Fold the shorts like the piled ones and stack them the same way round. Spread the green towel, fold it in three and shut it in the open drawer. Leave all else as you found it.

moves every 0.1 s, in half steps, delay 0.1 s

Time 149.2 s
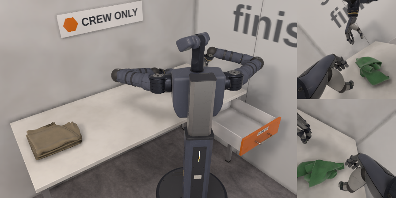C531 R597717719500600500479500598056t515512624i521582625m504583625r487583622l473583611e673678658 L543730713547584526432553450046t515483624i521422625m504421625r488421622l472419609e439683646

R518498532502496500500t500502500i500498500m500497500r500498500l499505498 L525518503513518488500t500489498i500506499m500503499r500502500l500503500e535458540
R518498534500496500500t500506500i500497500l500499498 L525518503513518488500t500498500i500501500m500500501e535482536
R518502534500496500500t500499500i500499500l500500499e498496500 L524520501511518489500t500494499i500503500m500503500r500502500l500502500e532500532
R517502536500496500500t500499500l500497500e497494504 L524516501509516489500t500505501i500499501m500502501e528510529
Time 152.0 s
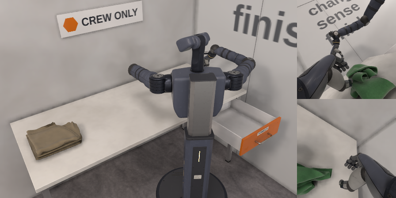C531 R608727751501600495468505594046t515516624i521578625m504577625r487579622l472581609e663683666 L566744718576562519440579485033t515477624i521429626m504429625r487428622l473426609e466687668

L513500505
L513496505
L512492503
L514490500
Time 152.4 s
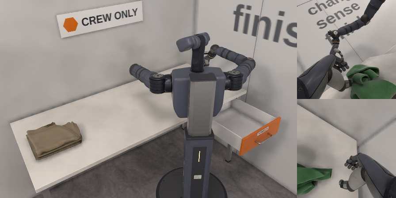C531 R608727751501600495468505594046t515516624i521578625m504577625r487579622l472581609e663683666 L568744719576562519440579485033t515477624i521429626m504429625r487428622l473426609e468687669

L516490500
L516492500
L514494498
L514494498
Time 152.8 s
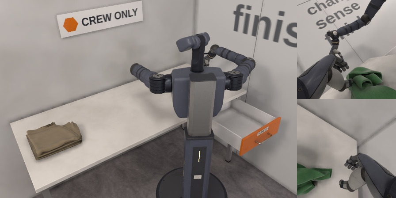C531 R608727751501600495468505594046t515516624i521578625m504577625r487579622l472581609e663683666 L572742719576562519440579485033t515477624i521429626m504429625r487428622l473426609e469687670

L514494498
hold
hold
hold
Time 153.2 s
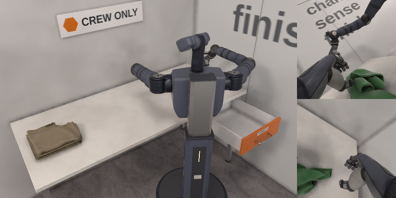C531 R608727751501600495468505594046t515516624i521578625m504577625r487579622l472581609e663683666 L574741719576562519440579485033t515477624i521429626m504429625r487428622l473426609e470687671

hold
hold
L500498498
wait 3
L503500496498500504500e507486505
L505500493497500510500e505476505
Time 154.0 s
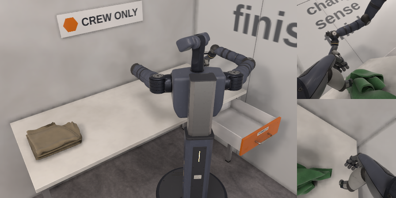C531 R608727751501600495468505594046t515516624i521578625m504577625r487579622l472581609e663683666 L574741719576562519440578485033t515477624i521429626m504429625r487428622l473426609e470687670

Re500496500 L507500493498502514500
L505500495498500514500
L505498495497500512500
L503502494495500513500
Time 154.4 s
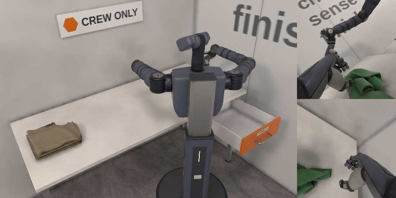C531 R608727751501600495468505594046t515516624i521578625m504577625r487579622l472581609e663682666 L575742717570570518432572483033t515477624i521429626m504429625r487428622l473426609e471681672

hold
hold
hold
Lt500498500i500502500m500501500r500507500l500506500
Lt501491499i500506499m500502500l500507500
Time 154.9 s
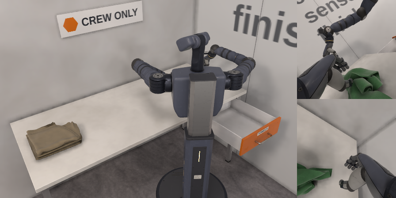C531 R608727751501600495468505594046t515516624i521578625m504577625r487579622l472581609e663682666 L575742717566573516429568482033t515477624i521429626m504429625r487428622l473426609e472678672

Lt500498500i500503500m500501500r501504500l500504500
Lt500491498i500506498m500503499r500503500l500503500
L500500498t499500500i500501500m500501500
L498500498t500494498i500504499m500502499r500502500l500503500
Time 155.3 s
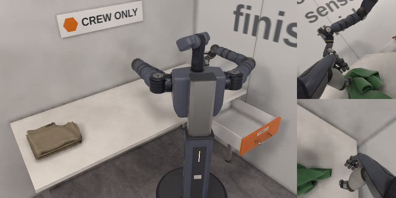C531 R608727751501600495468505594046t515516624i521578625m504577625r487579622l472581609e663682666 L575742717566573517429568482022t515470623i521435624m504432625r487435622l473433610e472678672

L496502498t500504501i500497501m500499500l500501500
L496502498t501492498i500504499m500503499r500501500l500501500
L496502498t500503502i500501501m500502501
L496502498t500500502m500503501
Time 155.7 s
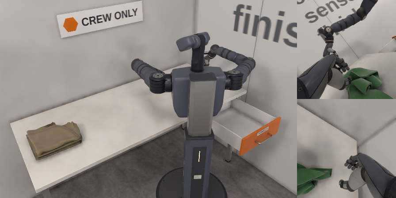C531 R608727751501600495468505594046t515516624i521578625m504577625r487579622l472581609e663682666 L575742717566573517429568482017t516467623i521437624m504433624r487437622l473435610e471679672

Lt499501502i500502501m500503501r500502500l500502500
L498502498t500498500m500505500
L498502498t500496500i500504500m500505500r500504500l500503500
L496502498t500495498i500503499m500501499r500505500l500505500
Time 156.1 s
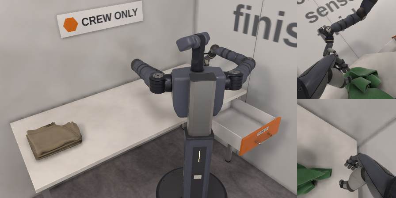C531 R608727751501600495468505594046t515516624i521578625m504577625r487579622l472581609e663682666 L574743716566573517429568482015t515468624i521439626m504438625r487439622l472437610e471679671

L496502498t501484495i500509497m500503498r500505500l500505500
L496502498t500498500i500503500m500503500r500502499l500502500
L498502500t500501502i500502501r500506499l500506500
L498502500t499507502i500497501m500503501l500506500
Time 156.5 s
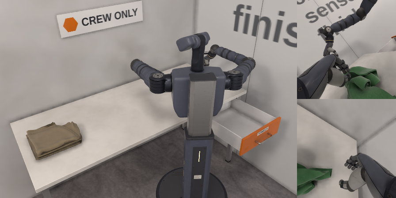C531 R608727751501600495468505594046t515516624i521578625m504577625r487579622l472581609e663682666 L573743716566573517429568482004t515461623i521443625m504441625r487444621l472441610e470679671

L498502498m500504500l500506500
Lm500505500r500505500l501506499
Lm500505500
Lm500505500r500504500
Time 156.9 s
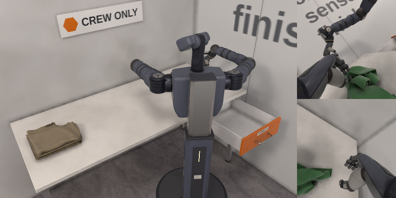C531 R608727751501600495468505594046t515516624i521578625m504577625r487579622l472581609e663682666 L573743716566573516429568482009t515467625i521440626m504446625r487450621l472450609e470679671

Lm500505500
Lm500505500
Lt502481494i499510497m500503498r500498500l500498500
Lt504465485i499519493m501507495
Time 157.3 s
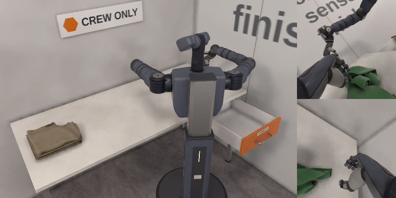C531 R608727751501600495468505594046t515516624i521578625m504577625r487579622l472581609e663682666 L573743716566573516429568482005t515467625i521441626m504452625r487453621l473451609e470679671

Lt506457475i499524489m501510493r500499500
Lt506463477
L500500500r500501500l500501500
Lt506464477i499524488m500508496r500501500l500502500
hold
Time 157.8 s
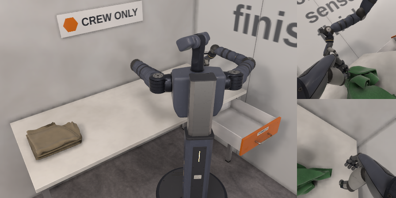C531 R608727751501600495468505594046t515516624i521578625m504577625r487579622l472581609e663682666 L573743716566573517429568482000t515456622i520443625m505455623r487452621l473449609e470679671

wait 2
Lt505464477
hold
Lt504466479i497524489l500499500
L500498500t502478489i497516494m500497500r500496501l499495501
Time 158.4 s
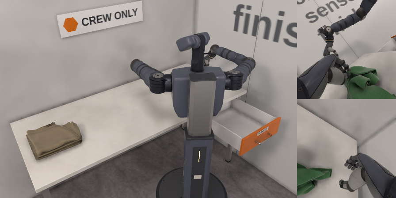C531 R608727751501600495468505594046t515516624i521578625m504577625r487579622l472581609e663682666 L573743716566573516429568482000t517455622i523443625m505459621r487452621l473451609e470679671

L500496500t500500499i499503498m500486503r500489501l499491501
Lt499512502i500496500m500482504r500491499l499489500
Lt499515502i500496499m500486503r501492499l500492500
Lt499515503i500496500m499489503r500494500l500493500
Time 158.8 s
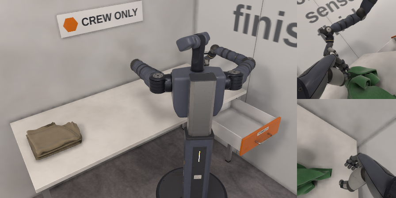C531 R608727751501600495468505594046t515516624i521578625m504577625r487579622l472581609e663682666 L573743716566573517429568482003t515461623i521441625m505445624r487443621l472441609e470679671

Lt500506501i500498500m499495501l501496500
L504500500t500500501
L508502499t500498500r500499500
L510502499
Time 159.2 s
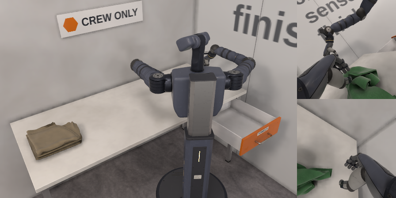C531 R608727751501600495468505594046t515516624i521578625m504577625r487579622l472581609e663682666 L573743716566573517429568482016t515469625i521438625m504438626r487438622l472436609e470679671

L510502499
L510502499
L510502499
L510502501
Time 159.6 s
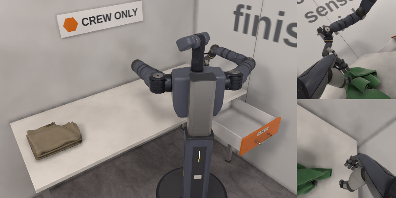C531 R608727751501600495468505594046t515516624i521578625m504577625r487579622l472581609e663682666 L575744716566573516429568482015t515468625i521438625m504438626r487438621l473436609e471680672

L508502501
hold
hold
L502500498497500510500r500499500l500499500
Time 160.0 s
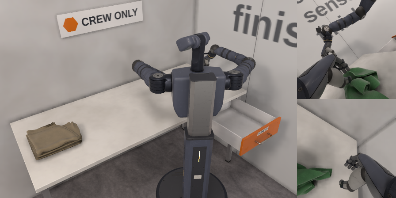C531 R608727751501600495468505594046t515516624i521578625m504577625r487579622l472581609e663682666 L577744716566573517429568482015t515468625i521438625m504438626r487438621l473436609e473681672

L504502498494502521500t500501500m500499500
L506500499495502523500
L506498499495502523500i500499501r500499500l500499500
L506498497495502523500
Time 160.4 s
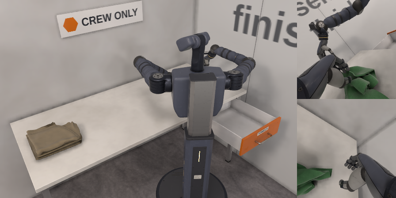C531 R608727751501600495468505594046t515516624i521578625m504577625r487579622l472581609e663682666 L577745716556582513420557481017t515469625i521438625m504437626r487437621l472435609e476674674

L504498498495502523500t500501500i500499500m500499500r500499500l500499500
L504500498495502525500
L506500497495502525500r500499500l500499500e547450502
L508500497495500523500i500499500
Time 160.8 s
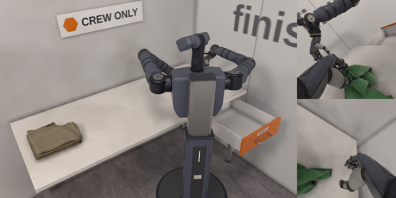C531 R608727751501600495468505594046t515516624i521578625m504577625r487579622l472581609e663682666 L578745715540591509411541480018t515470625i521437625m504436626r487436622l472434609e484662675

L506500499495500523500t500501500i500499500m500499500r500499500l500499500e552454498
L506500499495502523500i500499500
L506500497495502523500e560460495
R500500500
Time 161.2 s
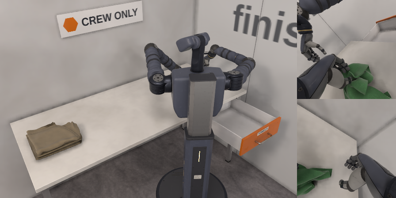C531 R608727751501600495468505594046t515516624i521578625m504577625r487579622l472581609e663683666 L578745715524597505405525480020t515471625i521436625m504435626r487435622l472433609e496653675

L500500500
L498502500500500500500
hold
hold
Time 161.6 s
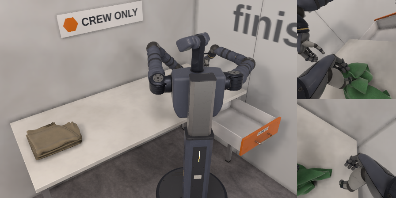C531 R608727751501600495468505594046t515516624i521578625m504577625r487579622l472581609e663683666 L578746715521598504404521480021t515471625i521436625m504435626r487435622l472433609e500650674

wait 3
Lt500498500i500502500m500502500r500502500l500502500
hold
Lt501497500r500504500l500504500
Lt501487496i500506498m500504498r500506500l500506500
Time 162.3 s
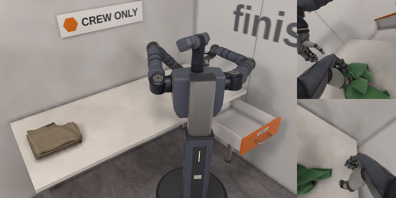C531 R608727751501600495468505594046t515516624i521578625m504577625r487579622l472581609e663683666 L579746714521598504404521480017t515469625i521437625m504437626r487437622l472435609e500650674

Lt502477491i499511496m500506497r500506500l500506500e494504501
Lt504470486i499516494m500509496
L500502500t503477488i499513495e494506501
Lt503478489e494504501
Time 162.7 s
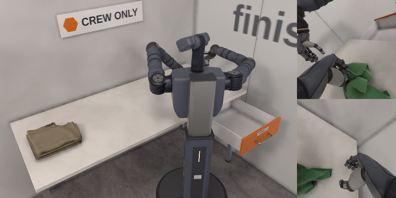C531 R608727751501600495468505594046t515516624i521578625m504577625r487579622l472581609e663683666 L579746715521598504404521480000t516455620i521442624m504442623r487443622l472441609e499651674

Lt504472483i499519492m501508497r500501500
Lr500502500l500501500
Li500520492m501509497l500502500e494504501
Lt506471482i502521491m500509496r500502500
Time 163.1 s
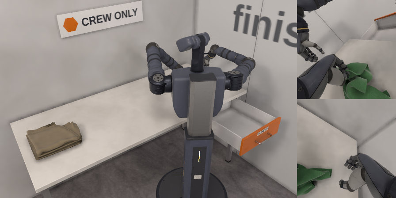C531 R608727751501600495468505594046t515516624i521578625m504577625r487579622l472581609e663683666 L579746714521598504404521480000t515452620i517442624m504443623r487444622l472442609e499651674

L498500500i503522491m500509496l500502500
Lt506470481
Li501523490m501510496r500502500l500502500
Lt505470481
Li500524489
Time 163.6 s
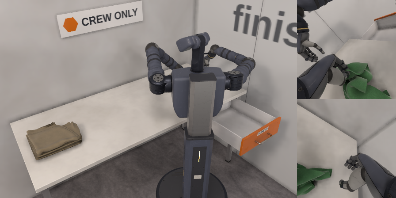C531 R608727751501600495468505594046t515516624i521578625m504577625r487579622l472581609e663683666 L578746715521598504404521480000t516452620i519442625m504445624r487447622l472445609e498652674

Lt505469480m500510495r500501500l501501500
hold
Li498524489m501511495r500501500l500501500
Ll500501500
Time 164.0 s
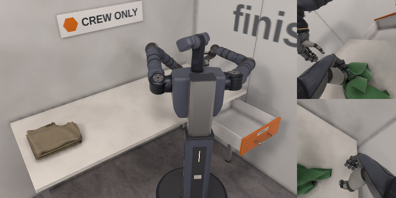C531 R608727751501600495468505594046t515516624i521578625m504577625r487579622l472581609e663683666 L578746715521598504404521480000t518451620i522443625m503446624r487448622l473446609e498652674

Lt503470480r500501500
Lt503469480l500501500
Li498525488
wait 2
Lt504469479
hold
L500492498502498498500e484506500
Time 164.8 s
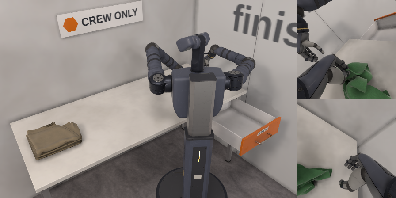C531 R608727751501600495468505594046t515516624i521578625m504577625r487579622l472581609e663683666 L578746715521598504404521480000t517451621i520442625m504446624r487449622l472447609e498652675

L498480496503496492500e457510497
L497472494503496488500e449514496
L497468494503494488500
L497468494502494486500
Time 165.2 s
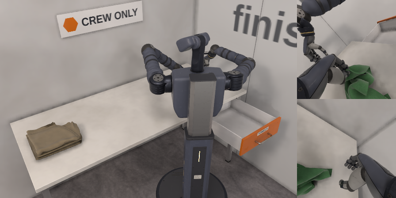C531 R608727751501600495468505594046t515516624i521578625m504577625r487579622l472581609e663683666 L578741714527596507407527477000t517451621i520442625m504446625r487449622l472447609e491654674

L499468494504496485500
L497470494504496485500
L497470492504494485500
L499468492504492485500
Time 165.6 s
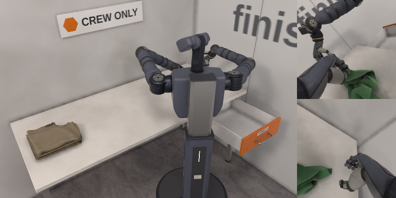C531 R608727751501600495468505594046t515516624i521578625m504577625r487579622l472581609e663683666 L578734713536593511411538475000t517451621i520442625m504446625r487449622l472447609e480657672

L499470492504492485500
L499470492504492485500
L499470490504492485500
L499470490506492485500
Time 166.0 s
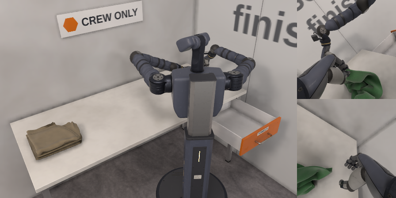C531 R608727751501600495468505594046t515516624i521578625m504577625r487579622l472581609e663683666 L578727711545588516417548471000t517451621i520442625m504446625r487449622l472447609e470664670

L499470490506494485500
L499470490506494483500
L501470488504492483500
L499478492505494489500
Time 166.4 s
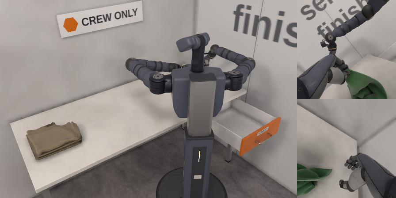C531 R608727751501600495468505594046t515516624i521578625m504577625r487579622l472581609e663683666 L579720709554581523425558469000t517451621i520442625m505446625r487449622l472447609e462675667

hold
L500498498500500498500
hold
hold
